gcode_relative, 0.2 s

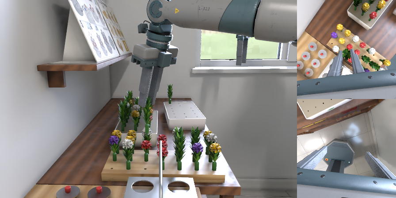R 412 -77 302, 0 0 -100, 0 -100 0, 128. L 553 641 234, 26 -8 -96, -30 -96 0, 25. Base. Camera 201 1231 401, 49 -84 -23, -86 -50 -1

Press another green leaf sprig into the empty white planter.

T2 G91 G1 X13.0 Y-43.2 Z10.1 A0.0 B0.0 C0.0 S21.4
